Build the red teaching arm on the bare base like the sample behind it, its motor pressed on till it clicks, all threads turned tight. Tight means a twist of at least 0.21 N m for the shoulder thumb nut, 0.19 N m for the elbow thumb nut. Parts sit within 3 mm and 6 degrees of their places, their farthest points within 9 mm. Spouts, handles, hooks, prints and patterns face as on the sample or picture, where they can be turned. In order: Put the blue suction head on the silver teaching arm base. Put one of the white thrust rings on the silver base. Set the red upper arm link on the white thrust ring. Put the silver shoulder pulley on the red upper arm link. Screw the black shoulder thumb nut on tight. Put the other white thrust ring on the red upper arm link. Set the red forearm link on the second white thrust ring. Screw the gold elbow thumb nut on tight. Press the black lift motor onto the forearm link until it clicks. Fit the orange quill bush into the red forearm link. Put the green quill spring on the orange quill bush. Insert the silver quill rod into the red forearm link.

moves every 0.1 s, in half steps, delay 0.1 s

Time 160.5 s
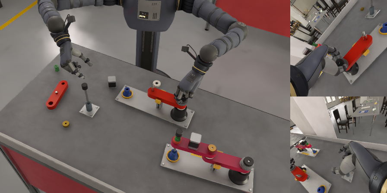C550 R451703456574564481476500403040t515509624i515584626m506544575r490540566l479539560e390694560 L554732449499600500567501574043t526480624i524423626m505423626r490458558l478459552e623699525

R511504505 L501490502503494505500t493505500m501498500r500501504l500501503
R527510516501498502500 L502476503509486511500t496502500r500499503l500500502
R546520527 L505464508514480517500t497501500r500500502
R565528537501496502500 L511458517517474522500r500500502l501500502e516484513
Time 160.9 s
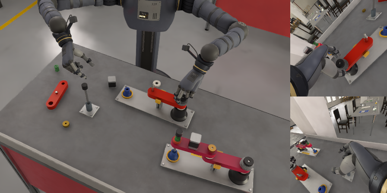C550 R455705458574565482476500403040t515509624i515584626m506544575r490540566l479539560e389694561 L555728449494600504562501579056t517489624i524418626m506417625r490458563l478460556e623698526

R575536544501496502500e498500504 L518462531518468527500t499500500
R580538548499496503500e500494500 L524476544517466530500r500500501l500500502
R582542552499494503500 L529496555516464535500r500501501
R582548552501494502500 L533518565516460542500l500500501
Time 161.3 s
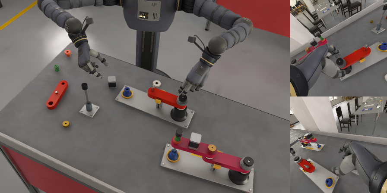C550 R471713468573566484479500402040t515509624i515584626m506544575r490540566l479539560e389695560 L558722457471595512541501591056t515489624i524418626m506418625r490459565l478460559e634698535

R581548547501496502500 L533530565515458545500r500501501
R578550547501496502500 L531536561511458546500
R577552548501494502500 L526536555506460542500
R577552548501494502500 L520534545503464537500
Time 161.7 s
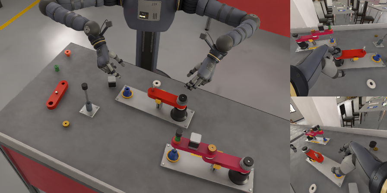C550 R489724478573567487483500402040t515509624i515584626m506544575r490540566l479539560e393699555 L564728471438578505510501600056t515489624i524418626m506418625r490460566l478460559e648704557

R575554544501496502500 L512528533503474529500
R573556543499496503500 L508520523502482521500
R575558542499496503500e541534454 L506512513500490512500
R572560541501496502500e542534455
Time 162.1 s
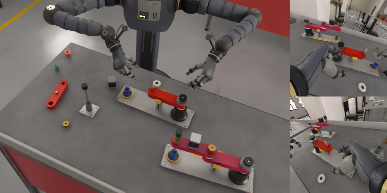C550 R505736488572568490486500401040t515509624i515584626m506544575r490540566l479539560e400706545 L566733477424565493491500600056t515489624i524418626m506418625r490460566l478460559e653704567

R571564539501494502500
R569570536499494503500 L499500498500500500500
R560568530499496503500
R548562521501496502500e543546479 L498500501
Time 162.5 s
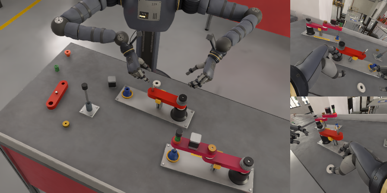C550 R521751497571570493490500400040t515509624i515584626m506544575r490540566l479539560e411718537 L566733477423564493490500600056t515489624i524418626m506418625r490460566l478460559e653704567

R532548512501496502500e527528487
R516532506
R507518503
hold
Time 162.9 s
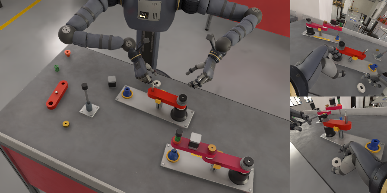C550 R527760499571570495492500400040t515509624i515584626m506544575r490540566l479539560e415722536 L566733477423564493490500600056t515489624i524418626m506418625r490460566l478460559e653704567

hold
R500502500t500502500
R502510499t500506500i500496500
R504520499499500503500
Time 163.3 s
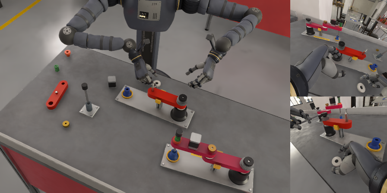C550 R528762499571570495492500400038t515511624i515583626m506544575r490540566l479539560e415724536 L566733477423564493490500600056t515489624i524418626m506418625r490460566l478460559e653704567

R507520500t500504500i500495500
R506516498t500503500i500495500
R504510499t500503500i500495500
R503504501t500503500i500495500
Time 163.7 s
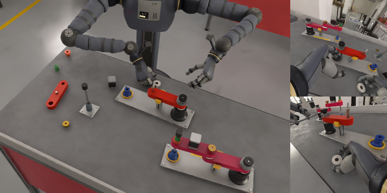C550 R529765499570571495492500400030t515516624i515578626m506544575r490540566l479539560e417726535 L566733477423564493490500600056t515489624i524418626m506418625r490460566l478460559e652704567

R500502500t500504500i500495500
Rt499504500i499495500
Rt499504500i499494500
Rt499505500i500494500
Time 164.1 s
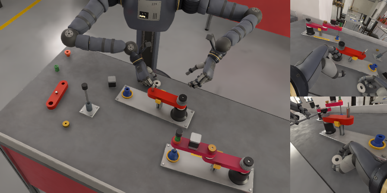C550 R529765499570571494492500400025t516519625i515573626m506544575r490540566l479539560e417727535 L566733477423564493490500600056t515489624i524418626m506418625r490460566l478460559e652704567

Rt499503499i500496499
Rt500507499i501492498m500500498r500500498l500500498
Rt500511498i501488497m500500497r500500497
Rt500512498m500500497r500500497l501500497
R500498500t500513498i501488498m500500497r500500497
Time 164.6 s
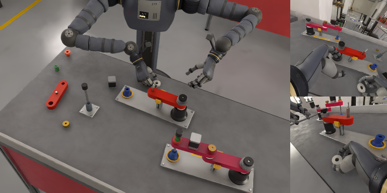C550 R529765499570571494492500400023t516520624i515571625m506544572r490540564l478540558e417727536 L566733477423564493490500600056t515489624i524418626m506418625r490460566l478460559e652704567

R500482500m500500497r500500497l501501498
R500462500t500510498i501490498m500500497r500500497l500500498e499474491
R499436496500502500500t500506499i501493499m500500497r500500497l500500498e496456486
R499418491500504500500t500505499i500494499m500500497r500501498l500500498e501444483
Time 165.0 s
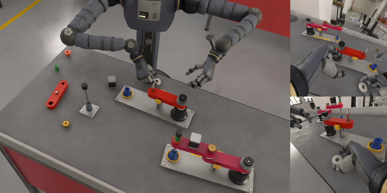C550 R529760499570571494492500400023t515520624i515571626m506544568r490540561l479540555e417724535 L566733477423564493490500600056t515489624i524418626m506418625r490460566l478460559e652704567

R497408485e502436484
R496406476500502500500r499502499e500438488
R494406468500504500500r499501500e499436491
R491410458e497438495
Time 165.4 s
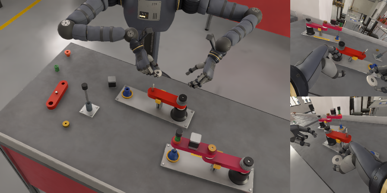C550 R528740495570571492489500401023t515519624i514571626m506544566r490541559l479540553e417711531 L566733477423564493490500600056t515489624i524418626m506418625r490460566l478460559e653704567

R488420446500502500500e498446497
R485430433500504500500e502454499
R484444424e503470498
R482462418499504498500e511480495
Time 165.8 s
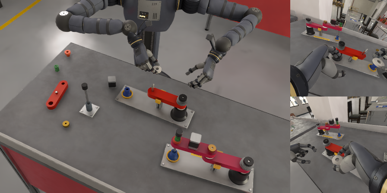C550 R525721480569571491487500401023t515519624i514571626m506544566r490541559l479540553e417697530 L566733477423564493490500600056t515489624i524418626m506418625r490460566l478460559e653704567

R483484423499504498500e513492494
R484502432500504500500e510502493 Le500500500
R490514452
R494520473
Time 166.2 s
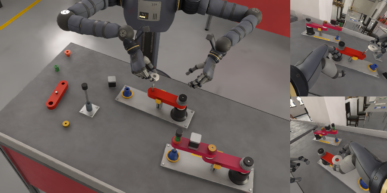C550 R522720466569571489484500401023t515520624i514571626m506544566r490541559l479540553e419697529 L566733477423564493490500600056t515489624i524418626m506418625r490460566l478460559e653705567

R497518488m500500501
R497512495
R499506498498502501500
hold
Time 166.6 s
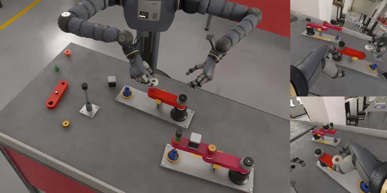C550 R521724463569571488484500401023t515520624i514571626m506544567r490541559l479540553e420699529 L566733477423564493490500600056t515489624i524418626m506418625r490460566l478460559e653704567

R501500502
hold
hold
R500500500502500499500
R500504500
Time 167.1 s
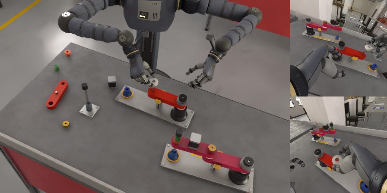C550 R521724463569571488484499401023t515520624i514571626m506544567r490541559l479540553e420699529 L566733477423564493490500600056t515489624i524418626m506418625r490460566l478460559e652704567

R498516501
R498528501
R500528500
R500522500
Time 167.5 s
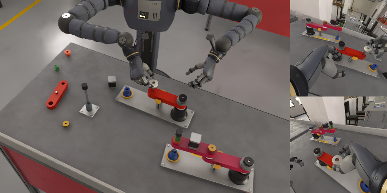C550 R521727463569571489484500401023t515520624i514571626m506544567r490541559l479540553e420701529 L566733477423564493490500600056t515489624i524418626m506418625r490460566l478460559e652704567

R500520500
R500524500
R500528500e498506501
R500526500e498506501
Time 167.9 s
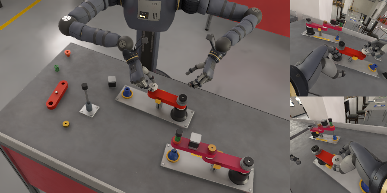C550 R521733463569571489484500401023t515520624i514571626m506544567r490541559l479540553e420704529 L566733477423564493490500600056t515489624i524418626m506418625r490460566l478460559e652704567

R498520501
R498514501
R501508502
hold
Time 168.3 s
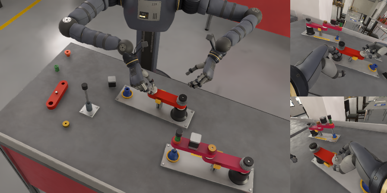C550 R521737463569571489484500401023t515520624i514571626m506544567r490541559l479540553e420706529 L566733477423564493490500600056t515489624i524418626m506418625r490460566l478460559e653704567

R500500500
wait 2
R500498500t500503500i501497500
R500496500t500501500i500499500
Rt500498500i500501500
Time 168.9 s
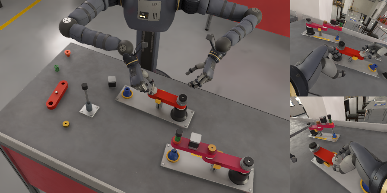C550 R521737463569571489484500401024t515519625i515572626m506544567r490541559l479540553e420706529 L566733477423564493490500600056t515489624i524418626m506418625r490460566l478460559e653704567

R498496501t500497500i500503500
R494488502t500496500i500504500
R489476502t500493500i500509500m500500502r500500502l500500502
R485462503t500486500i500515500m500500504r500498503l500499504
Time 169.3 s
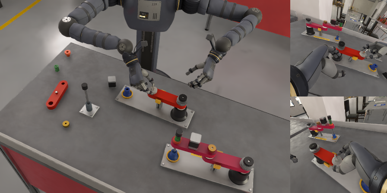C550 R520734463569571488483500401031t515514625i515577626m506544567r490541559l478540554e419705530 L566733477423564493490500600056t515489624i524418626m506418625r490460566l478460559e653704567

R483456504t500479500i500521499m500500505r500498503
R485462503t500478498i501522498m500500505r500499503l501499503
R489476502t500485498i501516498
R496488501r500500502l501500502
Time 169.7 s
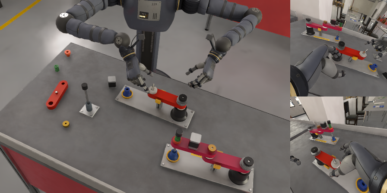C550 R517726464569571489483500401069t515490623i515604624m506544573r490540564l479539558e416701531 L566733477423564493491500600056t515489624i524418626m506418625r490460566l478460559e653704567

Rr500500502
hold
Rr500501501
hold
Ri501502500m500500505
Ri504502500m499505523
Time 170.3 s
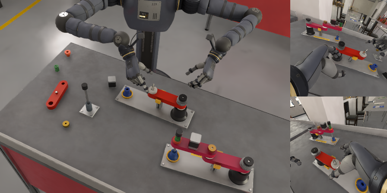C550 R517726464569571489484500401072t515488623i516605624m506544575r490540566l479539559e416700531 L566733477423564493490500600056t515489624i524418626m506418625r490460566l478460559e653704567

Ri506501500m499528544
Ri507500500m500551542
Rm501554525
Rm501533506
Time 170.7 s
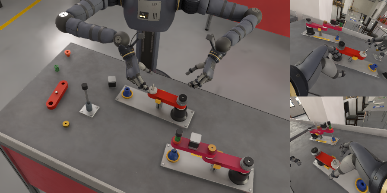C550 R517726464569571489484500401096t515488623i523605624m506590625r490540566l479539559e416700531 L566733477423564493490500600056t515489624i524418626m506418625r490460566l478460559e653704567

Rm501516500
hold
R498498501t500504501i500493501m500495500
R494492502501496502500t500512501i500483501m500488500
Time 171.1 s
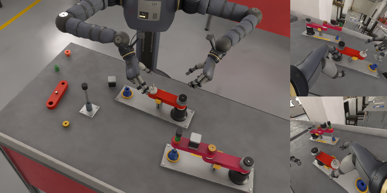C550 R517726464569571489484500401096t515489623i524603624m506604625r490540566l479539559e416700531 L566733477423564493490500600056t515489624i524418626m506418625r490460566l478460559e653704567

R485482503501490504500t500513501m500488500
R467472508501482509500t500513500i500494500m500488500e476468518
R446468516500476512500t500505500i500496500m500495500
R428470521499470513500t500505500m500495500
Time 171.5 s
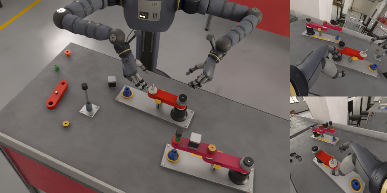C550 R512722465567575496494500400072t515503624i524590625m506590625r490540566l479539559e413697533 L566733477423564493491500600056t515489624i524418626m506418625r490460566l478460559e653704567

R414476523500468514500t500505500i500495500m500499500
R406480521500468514500t500503500i500499500m500498500
R406486521498466516500
R405492519495466515500
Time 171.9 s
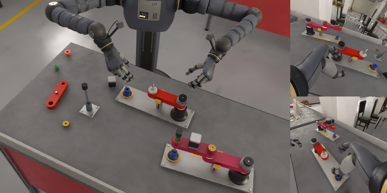C550 R490717471556582512520500402064t515507624i524586625m506587625r490540566l479539559e401695545 L566733477423564493491500600056t515489624i524418626m506418625r490460566l478460559e652704567

R404494518495468515500
R401498517495468515500e475506531
R401502513494468513500e478502529
R400506511494468513500e481504526
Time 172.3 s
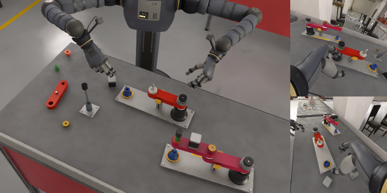C550 R470716475545587520540500408064t515507624i524586625m506587625r490540566l479539559e396697550 L566733477423564493491500600056t515489624i524418626m506418625r490460566l478460559e653704567

R400508508493468514500e488506518
R401512505492468513500e492506510
R401518503492468513500e496506505
R402524500490468511500e498506504
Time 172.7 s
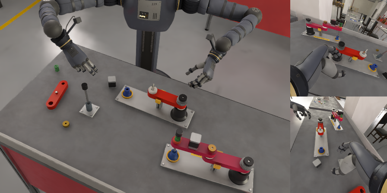C550 R448719476531592524561500420064t515507624i524586625m506587625r490540566l479539559e393698555 L566733477423564493490500600056t515489624i524418626m506418625r490460566l478460559e653704567

R405526498490468511500
R409534495489468512500
R413544495488468510500
R416552493488468510500
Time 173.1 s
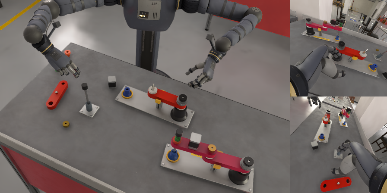C550 R424727476517596521580499440064t515507624i524586625m506587625r490540566l479539559e393700554 L566733477423564493490500600056t515489624i524418626m506418625r490460566l478460559e653704567

R422562491488468510500
R435574492487466509500
R448584494486468507500
R468582495487472506500
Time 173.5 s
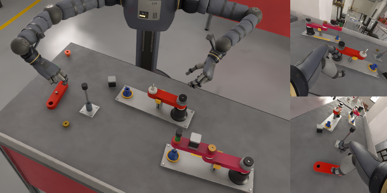C550 R410741474508598516591499458064t515507624i524586625m506587625r490540566l479539559e396703550 L566733477423564493490500600056t515489624i524418626m506418625r490460566l478460559e653704567

R482570498489476505500
R493552500491482504500e504514495
R498536501495488503500e502504499
R500516500e503506501
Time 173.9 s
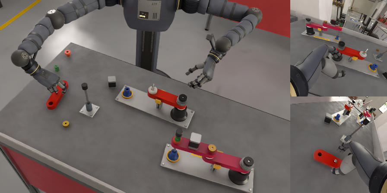C550 R406755473503600509596500473064t515507624i524586625m506587625r490540566l479539559e399708547 L566733477423564493490500600056t515489624i524418626m506418625r490460566l478460559e653704567

R500504500e501502502
hold
hold
R500516500t500504500i500495500m500496500
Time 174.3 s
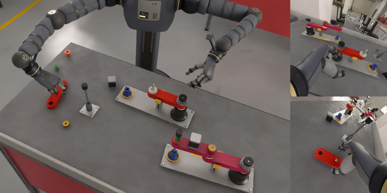C550 R406756473502600509597500475064t515507624i524586625m506587625r490540566l479539559e399709547 L566733477423564493491500600056t515489624i524418626m506418625r490460566l478460559e652704567

R500530500497500499500t500505500i500494500m500495500
R500532500t500505500i500494500m500495500
R500524500t500504500i500495500m500495500
R500516500t500504500i500495500m500495500
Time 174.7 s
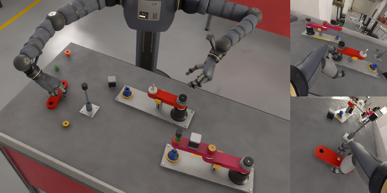C550 R406762473503600508597499475053t515513624i524579625m506581625r490540566l479539559e399712547 L566733477423564493490500600056t515489624i524418626m506418625r490460566l478460559e653704567

R500508500t500504500i500495500m500495500
Rt500504500i500496500m500495500
R500500500t500504500i500501500m500495500
Rt500504500m500495500
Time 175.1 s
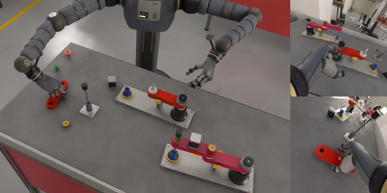C550 R406763473503600508597499475044t515517624i524575625m506575625r490540566l479539559e399712547 L566733477423564493490500600056t515489624i524418626m506418625r490460566l478460559e653704567

Rt500507499i499496500m500497499
Rt501523495i499487498m500489496r500500498l500500498
Rt503537488i498480496m500482493r500500497
Rt504540486i498480495m499480493r500500497l501500497
Rt504541484i498479494m499478492r500500497
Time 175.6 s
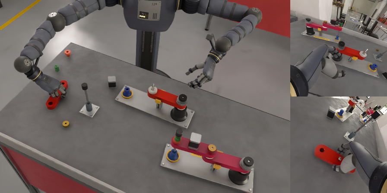C550 R406764473503600508597499475040t515519624i524573625m507574625r490540564l479539558e399712547 L566733477423564493490500600056t515489624i524418626m506418625r490460566l478460559e653704567

Rr500500497l501501497
Rr500500497
R501496502i498478494r500500497l500500498
R503480501500506500500r500501497l500500498
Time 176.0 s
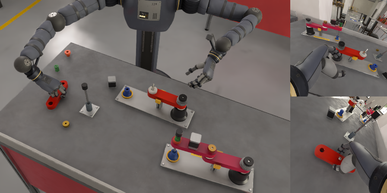C550 R406764473503600508597499475039t515520624i524573625m506574625r490540560l479540554e399712547 L566733477423564493490500600056t515489624i524418626m506418625r490460566l478460559e652704567

R504456499500514500500
R510430501500524500500
R518414502500530500500r500501498l500501499
R532408501500534500500
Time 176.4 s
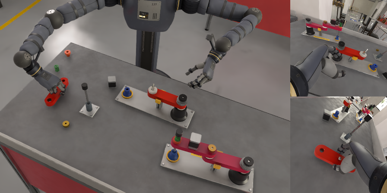C550 R407755473503600508594500465039t515520624i524573625m507574625r490541558l479540553e396709551 L566733477423564493491500600056t515489624i524418626m506418625r490460566l478460559e652704567

R543410500500536500500e476468533
R557416499499536498500r499502499l500501499e479464530
R565422498499538498500e487470520
R574432499502538499500e493478512
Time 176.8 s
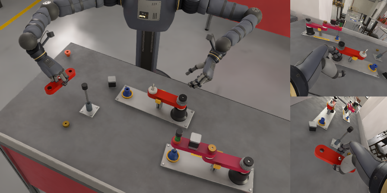C550 R416736473505600506581499442039t515520624i524573625m507574625r490542556l478541552e390702559 L566733477423564493491500600056t515489624i524418626m506418625r490460566l478460559e652704567

R580438498502536499500e499478503
R584448497500536500500e504476492
R590454498499536498500e508474487
R594460498501536497500
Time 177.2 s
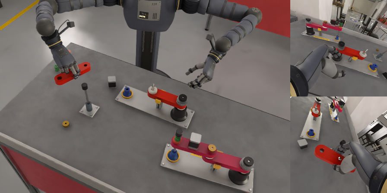C550 R436722472507600505559500419039t515520624i524573625m507574625r490543556l478542551e390696559 L566733477423564493491500600056t515489624i524418626m506418625r490460566l478460559e652704567

R596464497502538499500
R598470496500538500500
R599476497499536498500t505541484
R599480497499536498500
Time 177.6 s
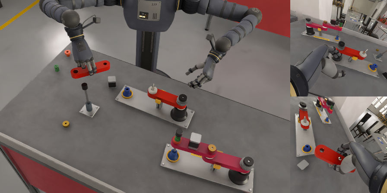C550 R455715472508600503538500407039t515520624i524573625m507574625r490543556l478542551e394692553 L566733477423564493490500600056t515489624i524418626m506418625r490460566l478460559e652704567

R599486497502538499500
R599492497502538499500e560462446
R599496497500538500500
R597500499500538500500
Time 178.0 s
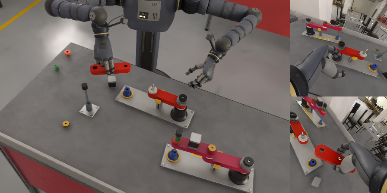C550 R479713471509600500507500400039t516520624i524573625m507573625r490543556l478542551e410683538 L566733477423564493490500600056t515489624i524418626m506418625r490460566l478460559e652704567

R594506498500536500500
R587514498499536498500
R578520499499536498500
R559524499500532500500e571492470
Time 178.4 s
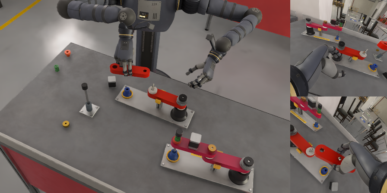C550 R497714470509600498483499401039t516520624i524573625m507573625r490543556l478542551e424680529 L566733477423564493490500600056t515489624i524418626m506418625r490460566l478460559e652704567

R538524499500524500500e552496480
R517520501500516500500e527502490
R506512501502510499500e511504495
R500504500e503502498
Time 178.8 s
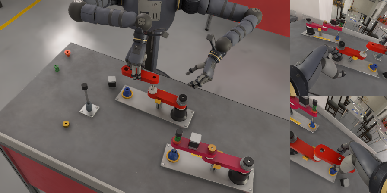C550 R507720470508600496463499407039t516520624i524573625m507573625r490543556l478542551e437680524 L566733477423564493490500600056t515489624i524418626m506418625r490460566l478460559e652704567

R498500501
hold
hold
hold
R500502500497500499500
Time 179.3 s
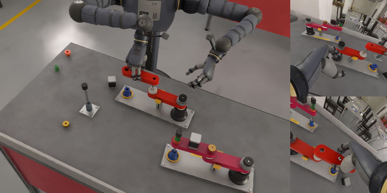C550 R507721470508600497463500407039t516520624i524573625m507573625r490543556l478542551e437680524 L566733477423564493490500600056t515489624i524418626m506418625r490460566l478460559e652704567

R500508500
R499510498499502498500
R499508498
R498508501
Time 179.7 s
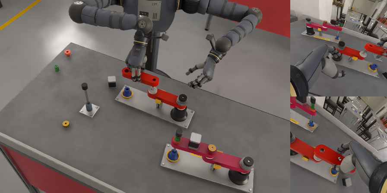C550 R507723469509599495462499408039t516520624i524573625m507573625r490543556l478542551e436681524 L566733477423564493490500600056t515489624i524418626m506418625r490460566l478460559e653704567

R499508503
R500508500
R500510500
R500510500
